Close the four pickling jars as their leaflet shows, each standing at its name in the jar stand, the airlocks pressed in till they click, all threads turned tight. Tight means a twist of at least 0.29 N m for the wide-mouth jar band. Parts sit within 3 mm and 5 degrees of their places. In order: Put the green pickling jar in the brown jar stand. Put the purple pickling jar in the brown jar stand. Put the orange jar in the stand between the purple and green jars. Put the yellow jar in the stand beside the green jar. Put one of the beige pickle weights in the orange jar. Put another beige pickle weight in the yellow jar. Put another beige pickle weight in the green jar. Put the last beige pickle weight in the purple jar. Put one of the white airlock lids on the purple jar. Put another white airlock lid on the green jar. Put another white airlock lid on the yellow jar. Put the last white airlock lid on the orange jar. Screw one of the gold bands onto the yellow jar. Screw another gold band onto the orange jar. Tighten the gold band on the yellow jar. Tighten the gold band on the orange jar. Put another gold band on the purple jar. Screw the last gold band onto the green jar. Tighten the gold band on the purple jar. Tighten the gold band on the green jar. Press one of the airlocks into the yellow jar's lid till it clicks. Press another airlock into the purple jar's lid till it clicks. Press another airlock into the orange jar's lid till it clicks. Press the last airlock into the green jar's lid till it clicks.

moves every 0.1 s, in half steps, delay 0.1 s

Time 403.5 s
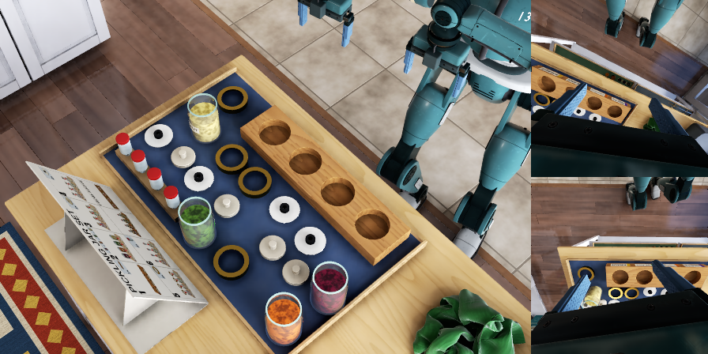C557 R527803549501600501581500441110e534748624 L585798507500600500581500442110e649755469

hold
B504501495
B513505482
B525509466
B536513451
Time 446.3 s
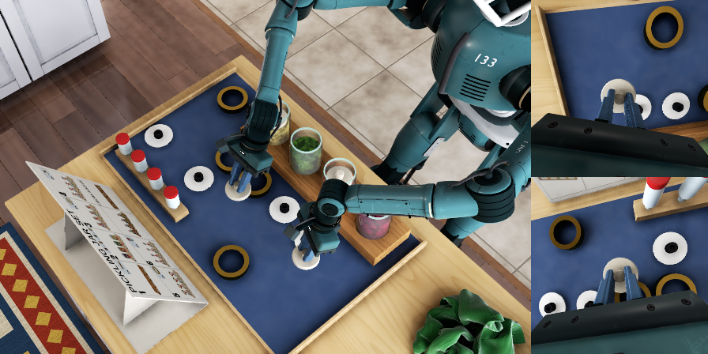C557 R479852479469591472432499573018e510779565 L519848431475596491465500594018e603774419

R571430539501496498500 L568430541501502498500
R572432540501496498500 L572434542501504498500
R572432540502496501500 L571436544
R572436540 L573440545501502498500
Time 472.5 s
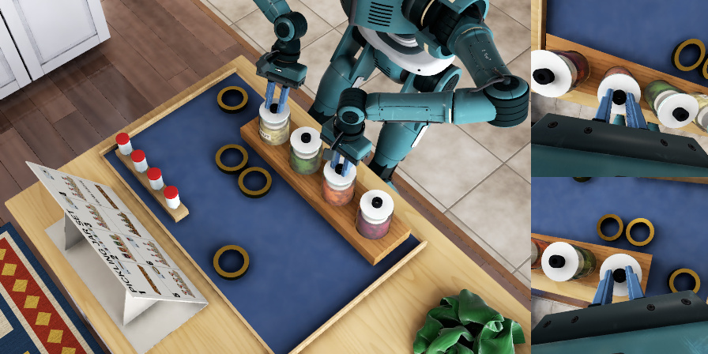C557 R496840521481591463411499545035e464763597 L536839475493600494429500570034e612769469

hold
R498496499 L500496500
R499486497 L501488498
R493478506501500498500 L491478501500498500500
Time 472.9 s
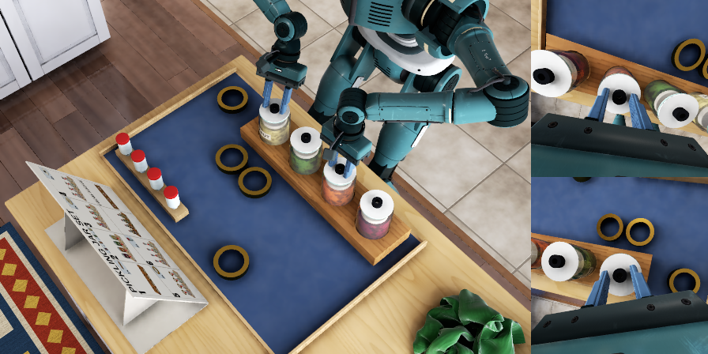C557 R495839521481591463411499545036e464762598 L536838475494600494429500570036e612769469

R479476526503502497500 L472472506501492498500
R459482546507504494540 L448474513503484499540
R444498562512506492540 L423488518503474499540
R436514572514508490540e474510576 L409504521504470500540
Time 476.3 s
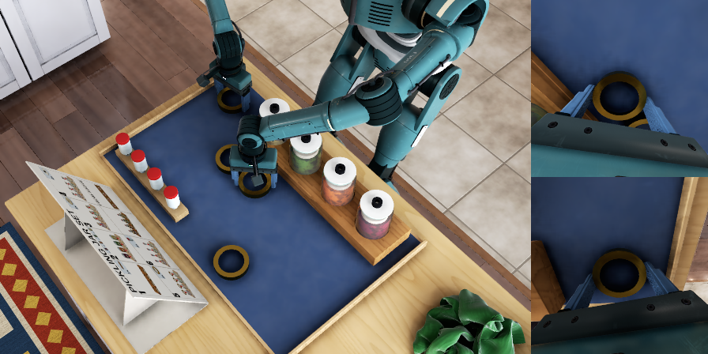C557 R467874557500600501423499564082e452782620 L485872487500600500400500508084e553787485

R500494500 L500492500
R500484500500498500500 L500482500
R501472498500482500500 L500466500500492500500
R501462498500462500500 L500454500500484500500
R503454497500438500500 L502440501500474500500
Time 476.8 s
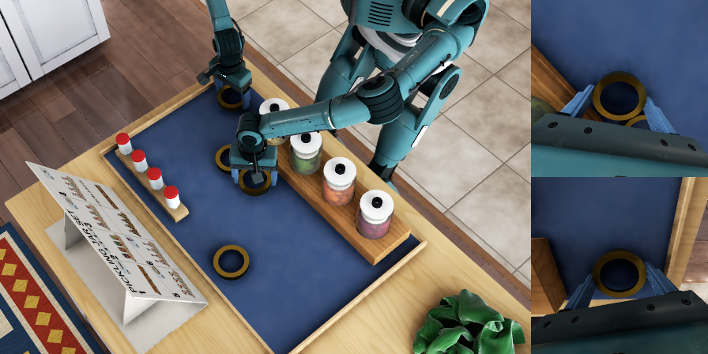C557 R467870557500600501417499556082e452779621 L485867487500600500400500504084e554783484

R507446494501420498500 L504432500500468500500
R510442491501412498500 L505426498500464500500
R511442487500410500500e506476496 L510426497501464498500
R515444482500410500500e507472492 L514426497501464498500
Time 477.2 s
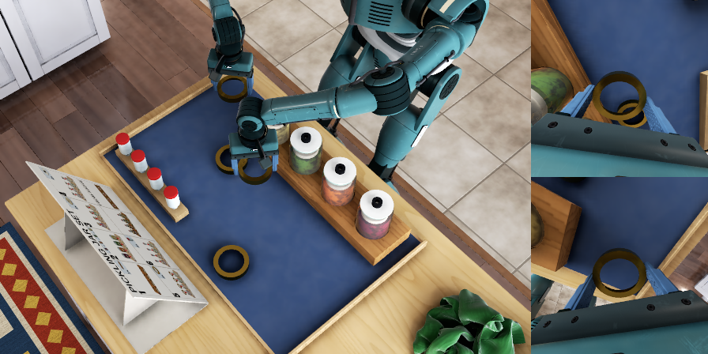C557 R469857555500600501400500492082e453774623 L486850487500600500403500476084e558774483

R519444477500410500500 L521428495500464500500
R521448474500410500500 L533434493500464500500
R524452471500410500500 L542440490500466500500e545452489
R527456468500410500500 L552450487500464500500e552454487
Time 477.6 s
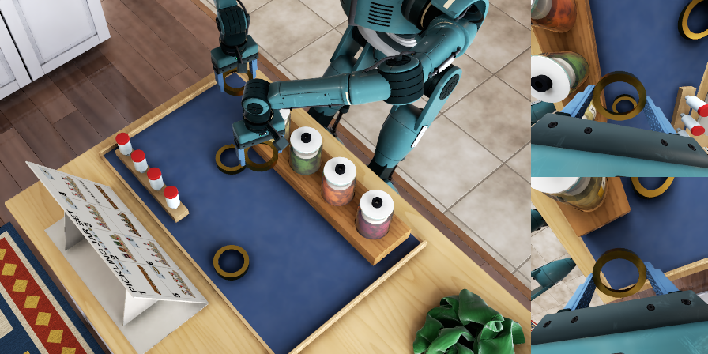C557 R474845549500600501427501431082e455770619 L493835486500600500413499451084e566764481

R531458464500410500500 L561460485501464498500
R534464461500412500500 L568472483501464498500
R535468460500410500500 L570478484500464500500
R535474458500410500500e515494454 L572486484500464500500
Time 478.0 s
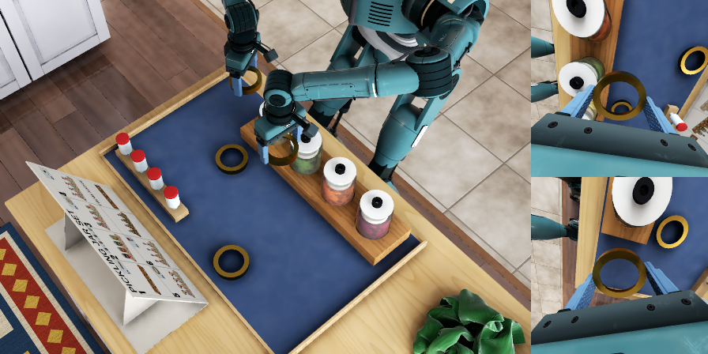C557 R480838542500600501478501403082e457769610 L505829483500600500427499432084e580757477

R538478457500412500500e518494451 L573492483501466498500
R538482455500412500500e518500451 L574498481501466498500
R538486455500410500500e519506449 L573502483500466500500
R538494457500410500500e518510451 L570508484500476500500
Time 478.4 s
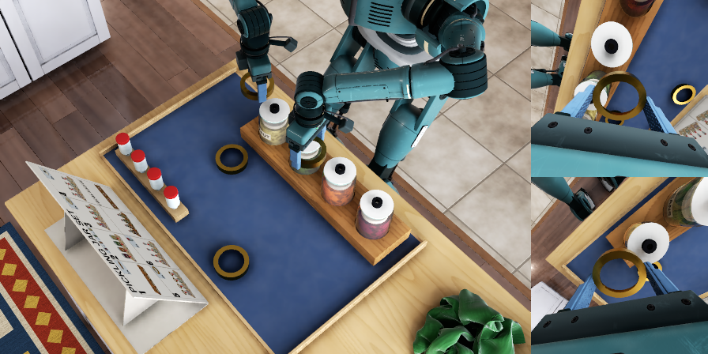C557 R489833531500600501551501414082e461769600 L523828479499600500450499413084e596755475

R535500458500410500500e520512454 L566510484501488498500
R531506464498410499500 L554516488501496498500
R523510472500410500500 L540518491e541530488
R515512484500410500500 L524518494
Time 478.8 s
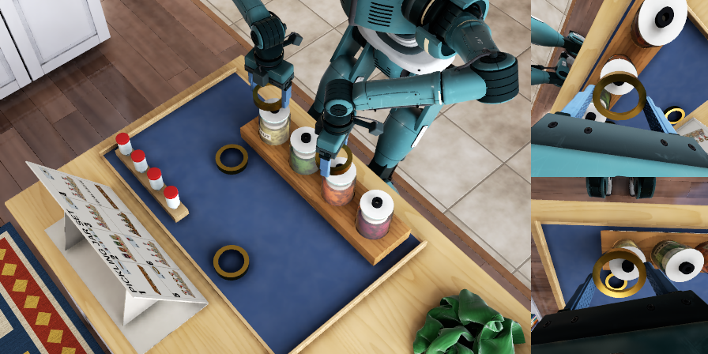C557 R495834523500600501594500465082e464772591 L534831476500600500455500411084e607759473

R508512490500416500500 L510518495
R501508496498440499500 L503512499
R500504500500468500500
hold
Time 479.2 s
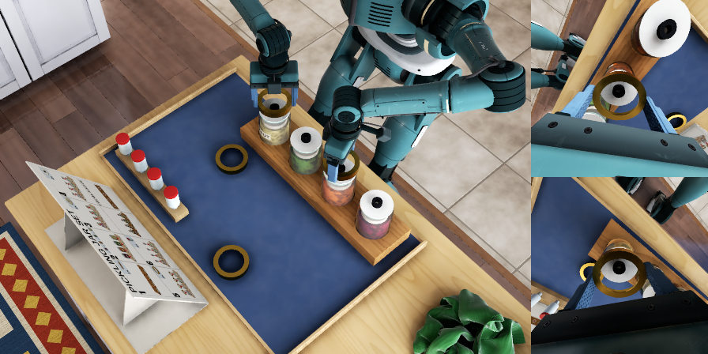C557 R496836522500600501600499510082e464775589 L536834476500600500455500411084e609761472

L500500500
R500500500500500500500
hold
L500502500
R500508500 L499508502
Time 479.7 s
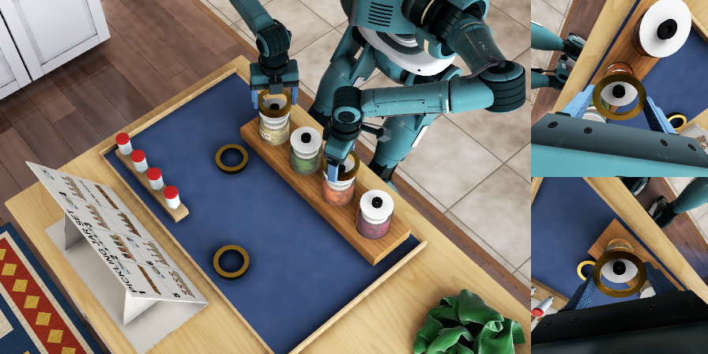C557 R496836522500600501599500511082e465775589 L536834476500600500455500411084e609761472

R498516499 L497516501
R498524499 L497524501e497518492
R500526500 L500526500e500528489
R502524501 L502524501e501522492
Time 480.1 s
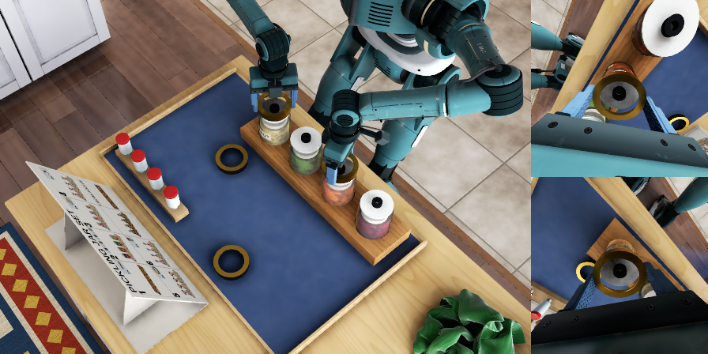C557 R496840522500600501599500511082e464777589 L536838476500600500455500411084e608764470

R500518500 L500518500
R500514500 L500512500
R500510500 L500508500
hold
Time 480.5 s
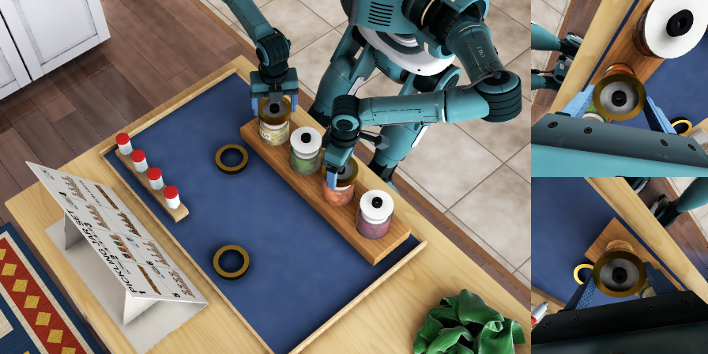C557 R496843522500600501599500511082e464779589 L536841476500600500455500411084e608766470

hold
R500506500500526500500 L500506500500526500500
R500504500500556500500 L500504500500556500500
R500502500500582500500e501486503 L500504500500582500500
R500502500500598500500 L500504500500600500500
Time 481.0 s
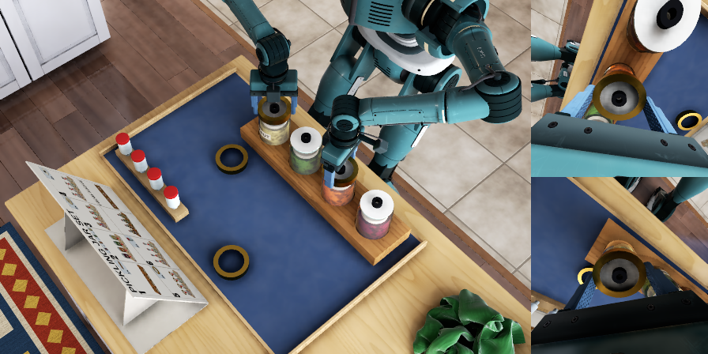C557 R496843522500600501599500483082e464777589 L536841476500600500433500426084e608767469

R500504500500606500500 L500504500500608500500
R500502500500606500500 L500502500500608500500e503506499
R500502500500606500500 L500502500500608500500
R500502500500606500500 L500502500500610500500
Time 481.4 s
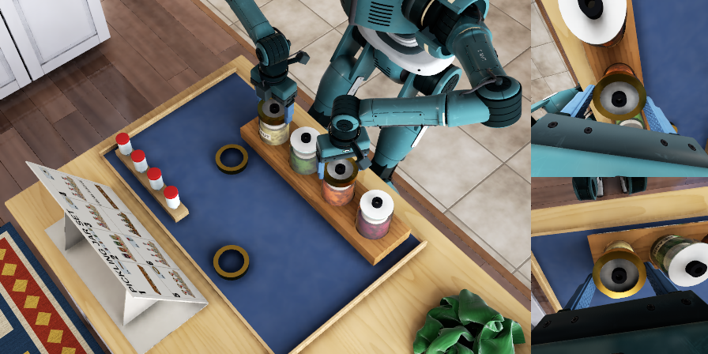C557 R496843522500600501550500413082e465775589 L536841476500600500400500506084e608769469

R500502500500608500500e505484498 L500502500500608500500
R502502501500608500500 L500502500500608500500
R502502501500606500500 L500502500500608500500e503504499
R500502500500606500500 L500502500500608500500
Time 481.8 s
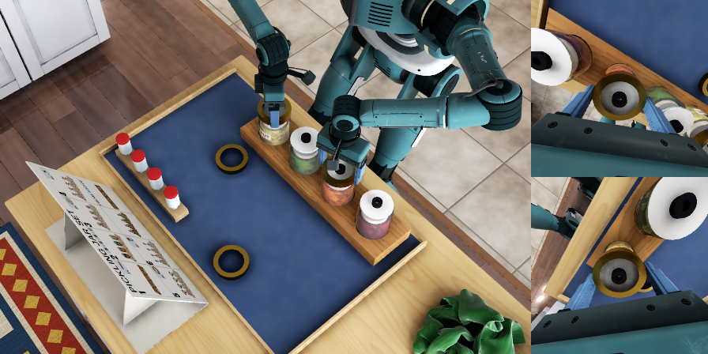C557 R496843522500600501482501402082e466772589 L536841476500600500428500570084e609771468

R501502498500606500500 L501502498500608500500
R501502498500606500500e508482497 L501502498500608500500e501504498
R501502498500606500500 L501502498500606500500
R500502500500608500500 L501502498500606500500
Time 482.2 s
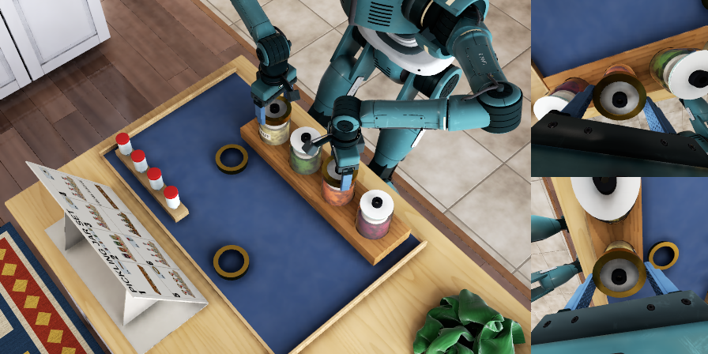C557 R496843522500600500417500444082e467769588 L536841476499600500501500600084e609772468

R500502500500608500500 L501502498500608500500
R501502498500606500500 L501502498500608500500e500504500
R501502498500606500500e511478498 L501502498500608500500
R500502500500606500500 L500502500500608500500
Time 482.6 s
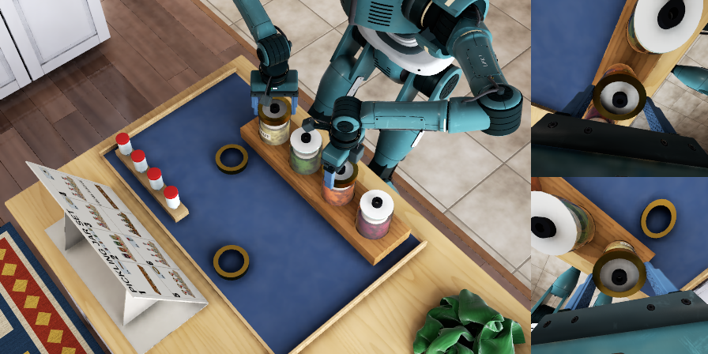C557 R496843522500600501405500530082e469765588 L536842475499600500579500561084e610774468

R499502497500606500500 L498502499500608500500
R499502497500606500500 L498502499500608500500
R498502499500608500500 L498502499500608500500e498502499
R498502499498608499500 L498500499500606500500
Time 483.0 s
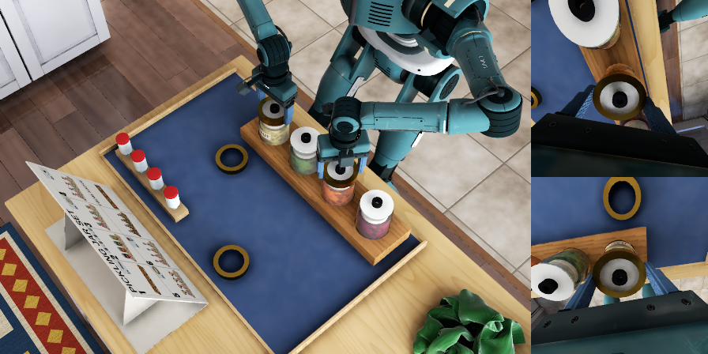C557 R496843522500600501455499589082e471761587 L536842475500600501599500485084e610775467

R498500499500606500500 L498500499500606500500
R500502500500606500500e521472495 L500500500500608500500
R500500500498606499500 L500500500500608500500e500500500
R500500500500604500500 L500500500500604500500
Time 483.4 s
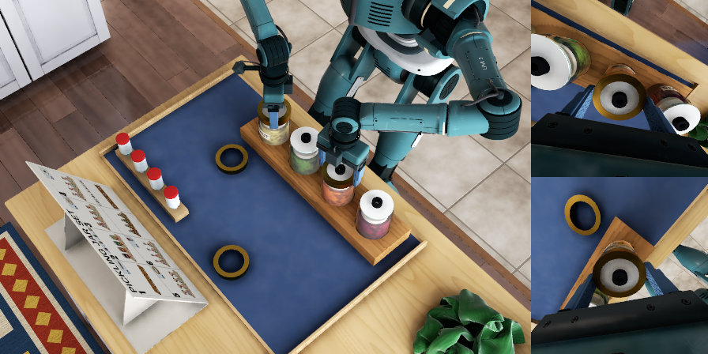C557 R496843522500600500532500595082e475755586 L536842475500600500558500419084e609776467

R500500500500586500500 L500500500500586500500
R502500501500562500513 L500500500500564500512
R500500500500534500500 L500500500500534500500
L500500500500512500500
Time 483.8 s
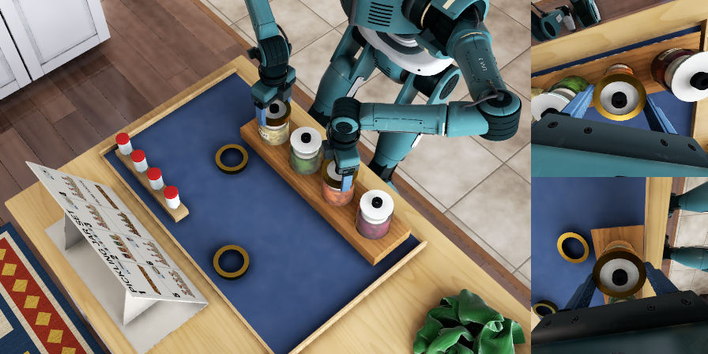C557 R496843522500600501572500570089e478752585 L536842475500600500515500401089e610777467

hold
R500500500500492500500 L499500502500494500500
R500498500500464500500 L499498502500464500500
R500498500500432500500 L500498500500432500500e499490502
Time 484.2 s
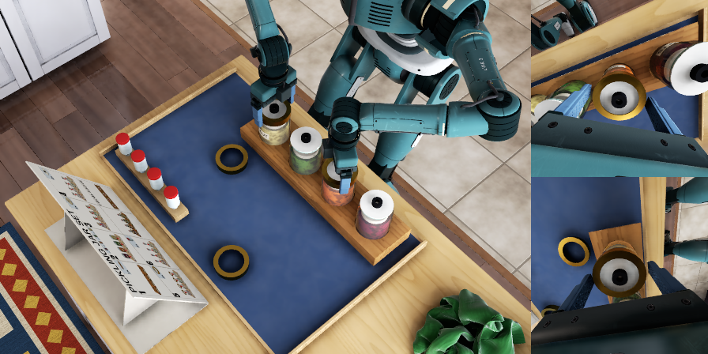C557 R496843522500600500569500572095e477753585 L536842475500600500518500402096e609777467

R500498500500408500500 L500498500500408500500
R500500500500396500500 L500500500500396500500
R500500500500390500500 L500500500500392500500
R500500500500388500500 L501500498500392500500e499492502
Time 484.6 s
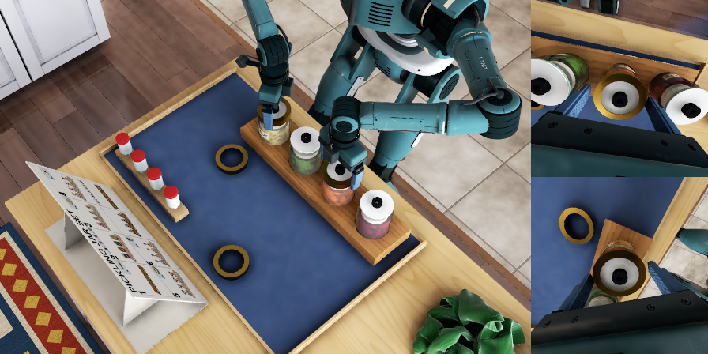C557 R496843522500600501507499600095e473758587 L536842475500600500577500436096e609776467

R500500500500388500500 L500500500500392500500
R500502500500390500500 L500500500500392500500
R500500500500390500500 L500500500500390500500
R500500500500390500500e490516503 L500500500500390500500e499490502
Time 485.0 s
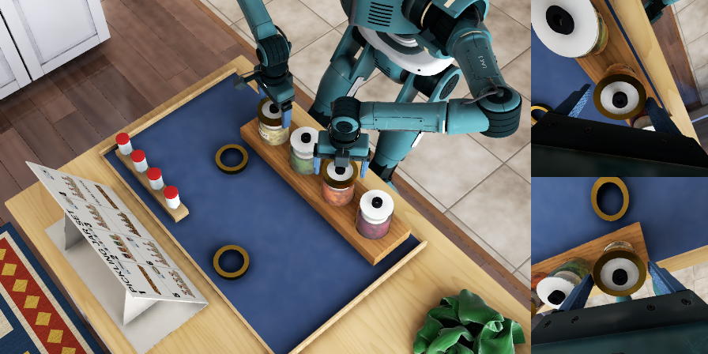C557 R496843522500600501423499564095e470764587 L536842475500600500598500522096e609775467

R500500500500390500500 L500500500500392500500
R500500500498388499500 L500500500500392500500
R500502500500388500500 L502502501500392500500
R501500498500392500500 L500500500498394499500e499490502
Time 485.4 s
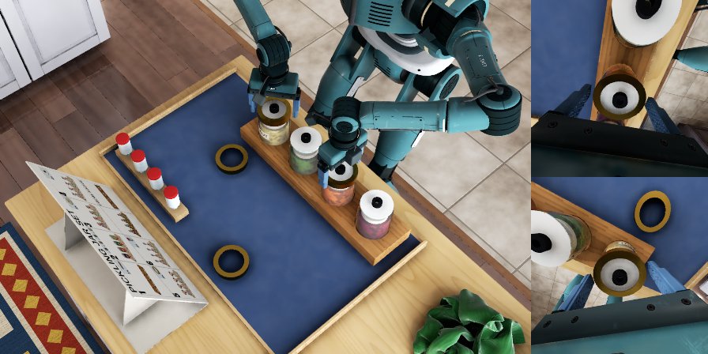C557 R496843522500600500400500497095e467768588 L536842475500600500560500580096e609774468

R500500500500408500500 L500500500498408499500
R500500500500430500476 L500498500500430500476
R502500501500460500500 L500500500500462500500
hold
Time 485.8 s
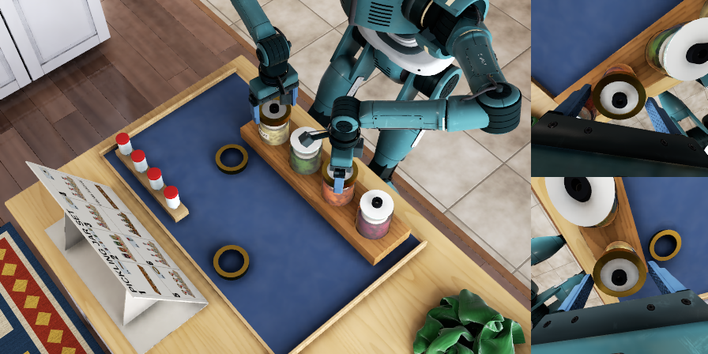C557 R496843522500600501421500438085e466771588 L536842475500600500502500600085e609773468

L500500500500498500500
hold
hold
R500500500500506500500 L500500500500506500500
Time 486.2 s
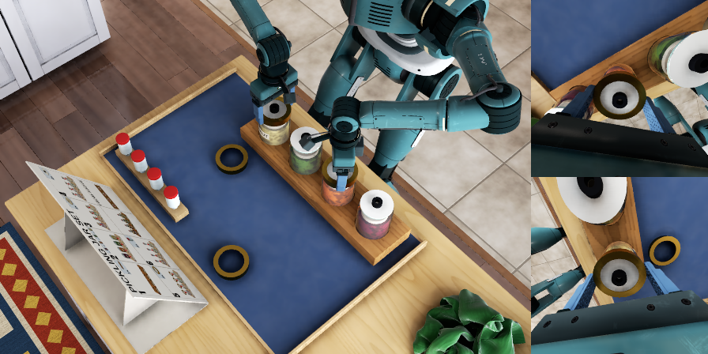C557 R496843522500600501422500438084e466771588 L536842475500600500501500600083e609773468

R500502500500528500500e505488498 L500502500500528500500
R500504500500554500500 L500504500500554500500
R500504500500580500500 L500504500500580500500
R500504500500598500500 L500504500500596500500e500502500
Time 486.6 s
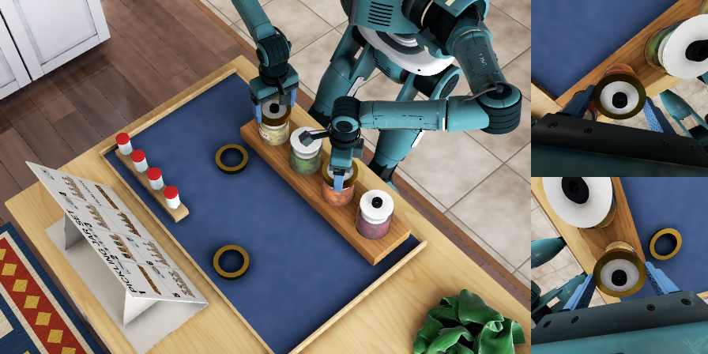C557 R496843522500600501404500471084e467768588 L536842475500600500537500593083e609774468

R500504500500606500500 L500504500500604500500
R502504501500608500500 L500504500500606500500
R502504501500610500500 L499504502500606500500
R502506501500610500500 L499506502500606500500e498504499
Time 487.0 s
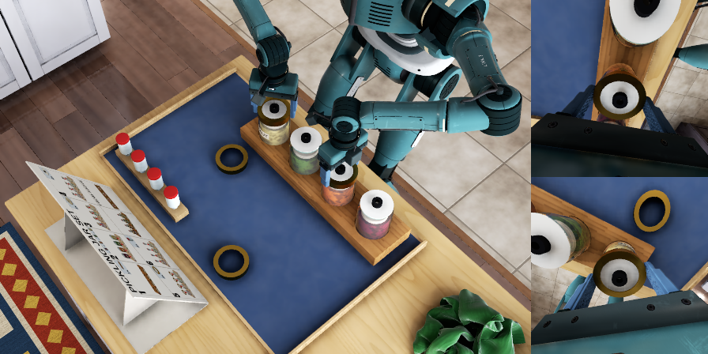C557 R496844522500600501408500539084e469765588 L536842475500600500587500549083e609775468

R501508498500608500500 L499508502500606500500
R501510498500608500500e515478493 L499510502501606498500
R501514496500608500500e518478492 L501514503501606498500
R500516496500606500500 L500516504501604498500
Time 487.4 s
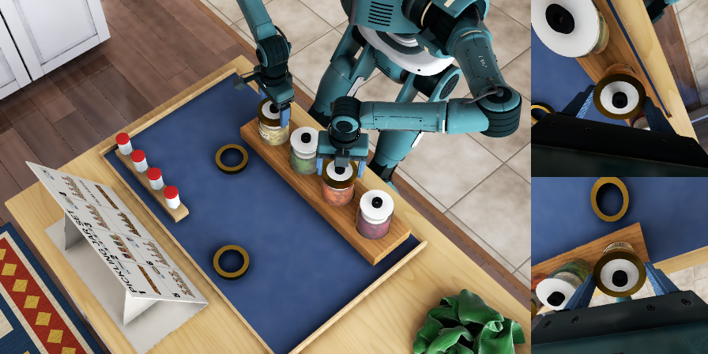C557 R496844522500600501465499594084e472760587 L536842475500600500596500473083e609776467

R500518494498590499500 L499518504501590498500
R500520494498572499500 L499520504503572499500e496506499
R498520493498556499500 L499522504503556499500e498502499
R498520493499542497500 L500522504503544499500
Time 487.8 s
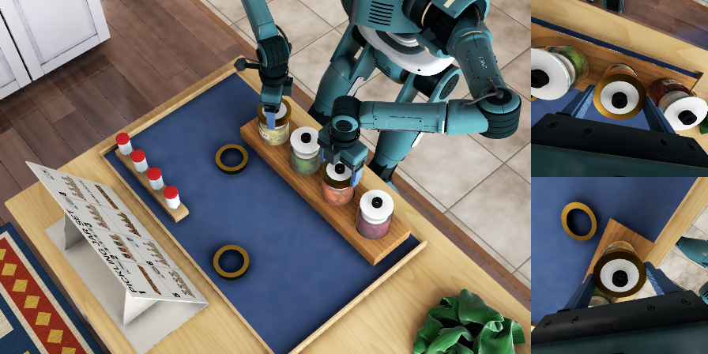C557 R496844522499600500530500595084e475757585 L536842476499600499560500420083e609776467

R498516495501534498500 L500520504501536498500
R498512493500528500500 L499520504503528499500
R496510494500518500500 L498520506503518499500
R496508494
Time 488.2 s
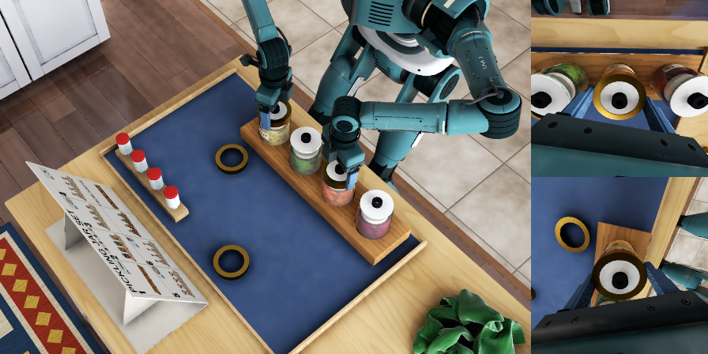C557 R496845522500600501546500589084e475756585 L536842475499600499546499411083e609776467

hold
hold
R496508494497514501500
R496510494497522501500
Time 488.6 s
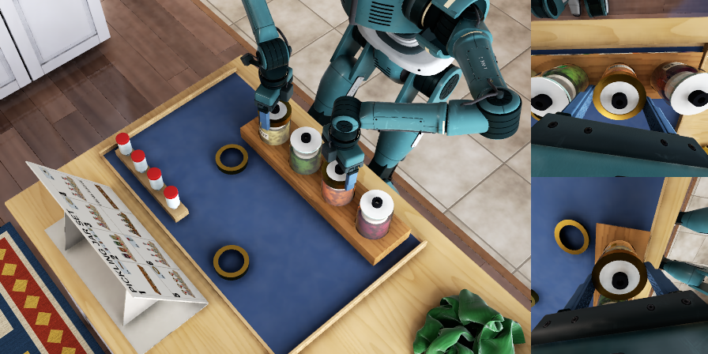C557 R496846522500600501551500586083e476756585 L536842475499600499545499411083e609776467

R497510492500516500500
R498510493500508500500
hold
hold
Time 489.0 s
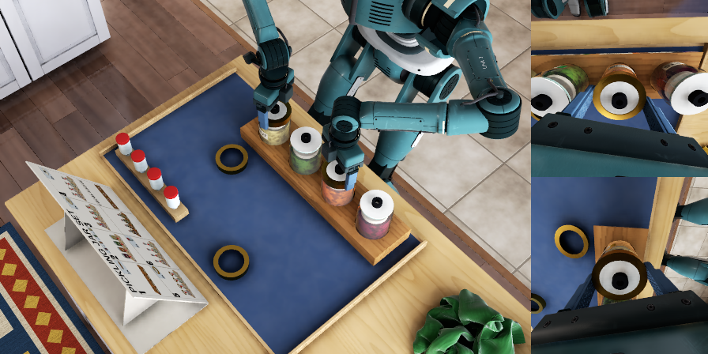C557 R496846522500600501556499583082e476756585 L536842475499600499545499411083e609776467

R497506497 L499510504
R500502500498502499514 L499502502503504499514
R500500500
R500500500500502500500
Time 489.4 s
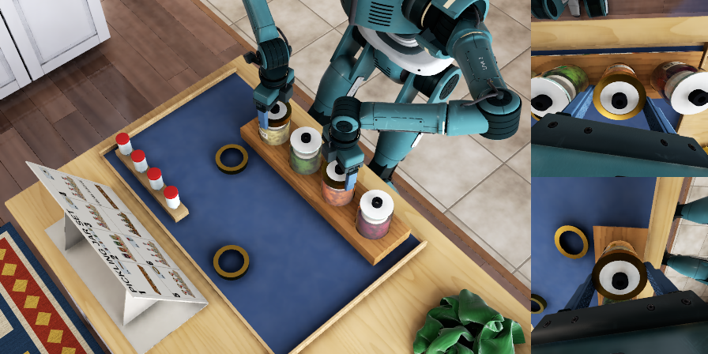C557 R496846522500600500556500583095e476755585 L536842475500600499544499410083e609776467

hold
hold
L500500500
R500498500 L503498499
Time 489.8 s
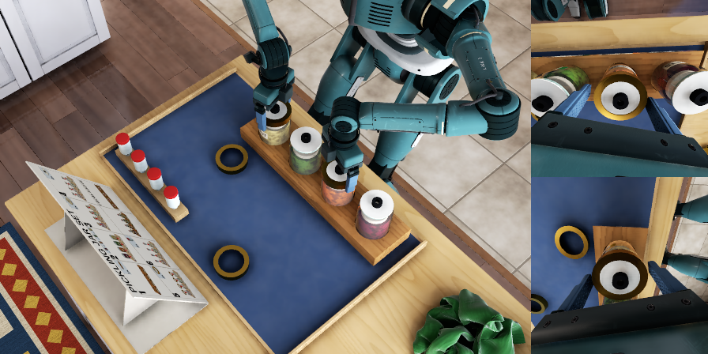C557 R496845522500600500557500582096e476755585 L536843476500600499543500410097e609776467

R500490500 L503490499
R500476500500498500500 L498478499500496500500
R496458499500486500500 L488464493499480504500
R489444494500470500508 L474458484495460509508
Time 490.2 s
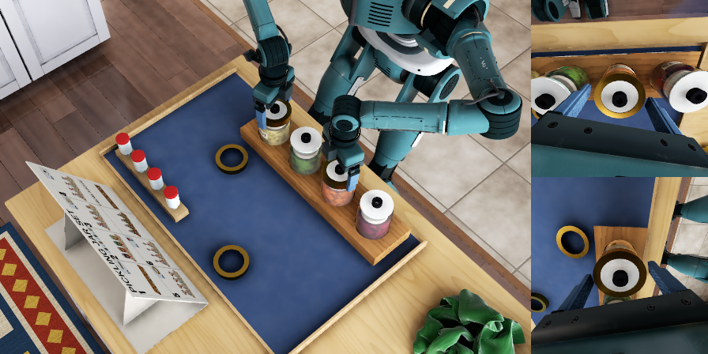C557 R496842522500600500555500583096e476753587 L535839475499600500546500411097e609775467

R467450481500452500500 L454468468493436512500
R444470468500440500500 L432486453493416519500e465484502
R431512463500434500500 L421506444495410524500e454490502
R431548463500432500500 L419516442497408525500
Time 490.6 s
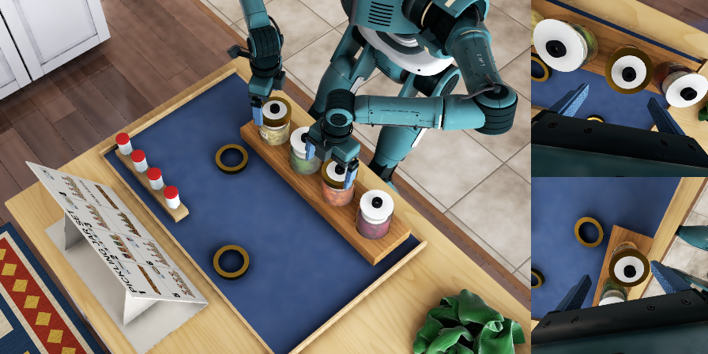C557 R485834516500600500515500599104e473758587 L522834466489599491588506452105e602772468

R436572465500432500500 L421526444500408528500
R442580467499432502500 L421530444501408530500
R450582473499430502500 L422536445504410534500
R460580476499430502500 L422538447507412537500
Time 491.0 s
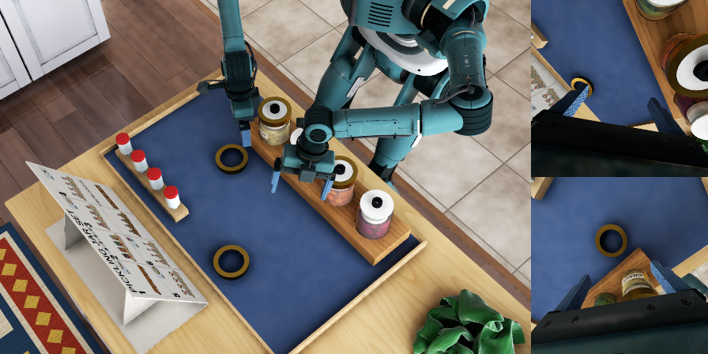C557 R472851510500600501464499593104e471774581 L505840454477596481595526519105e591776468

R472572483497432501500 L424540448509412538500e448528506
R483560487498432499500 L425542448513414539500e445528509
R491544495500432500500 L425544448516416542500
R497532497499436502500 L428544447517418545500
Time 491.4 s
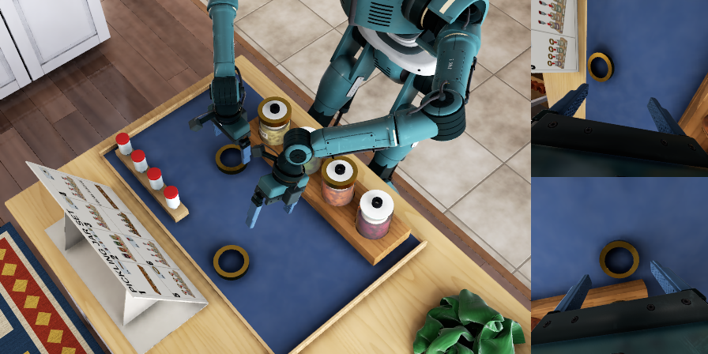C557 R468864508500600501423499564104e471785578 L488849442466590471553543573105e579783470

R501516498497454501500 L431544450518418548500
R500506500500476500500 L435544456522420549500
R500502500500490500500 L446540462525422552500
L460536470527424553500
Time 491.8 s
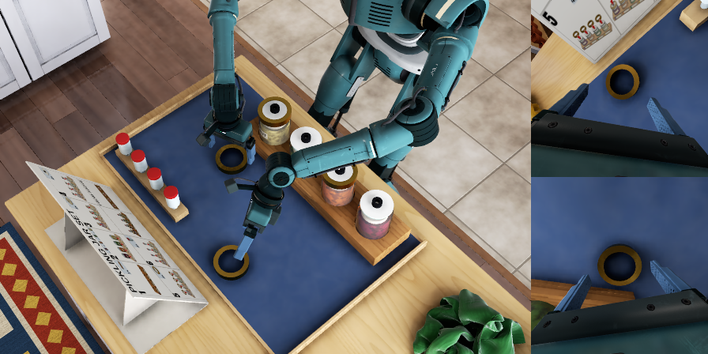C557 R468866507500600501410499544104e471787578 L476857434457582463495538592105e568793474

L473528481530428556500
L485522490529434554500
L496512494522454538500
L499506497513476522500
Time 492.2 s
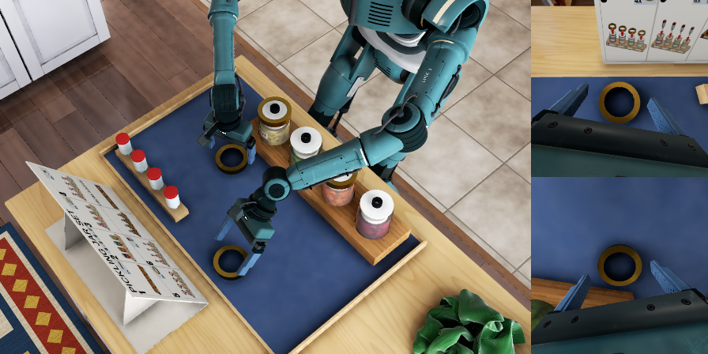C557 R468866507500600501410499544104e471787578 L471862430448573455440507580105e568799475

L498502499505490508500
L499502502
hold
hold
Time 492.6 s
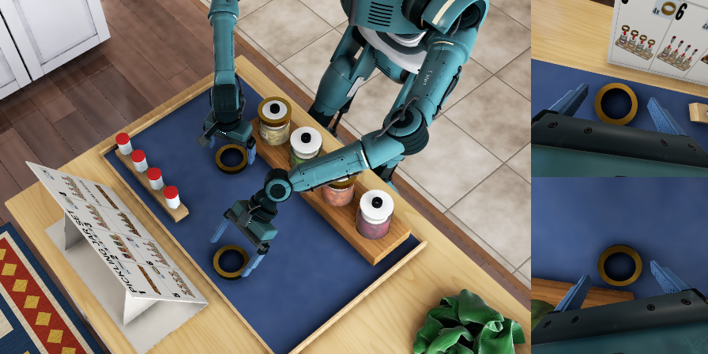C557 R468866507500600501410499544104e471787578 L471862430447571454434500575105e569800475

R500512500 L500512500
R500524500 L500526500
R500532500 L499534502499500502500
R498532499 L498532499
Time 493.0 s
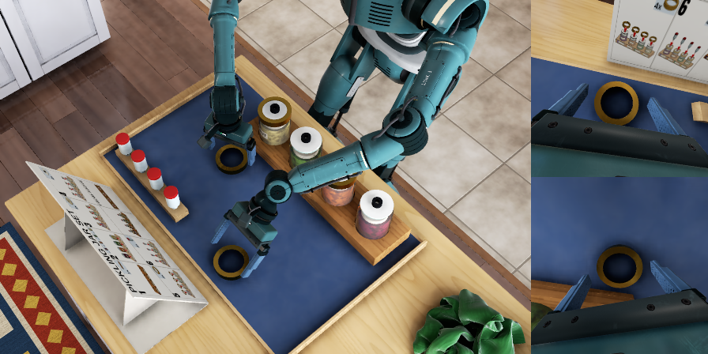C557 R468870507500600501410499544104e472789577 L471866430447571454434500575105e568803476

R500526500 L501526498
R500516500 L500516500e492502503
R500506500
hold
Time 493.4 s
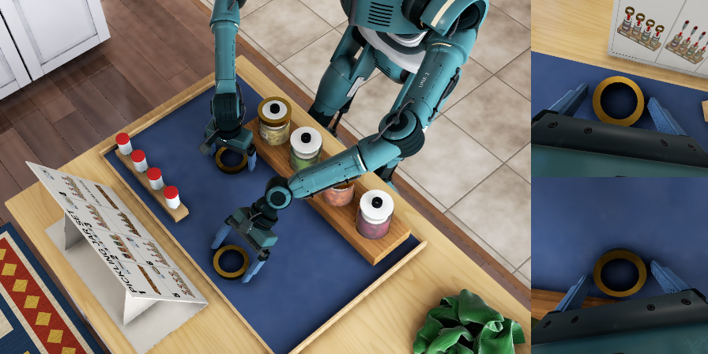C557 R468874507500600501410499544104e472792577 L471871429446570453434500575105e566804477

hold
R498500499500500500467 L501500498500500500467
hold
L500500500
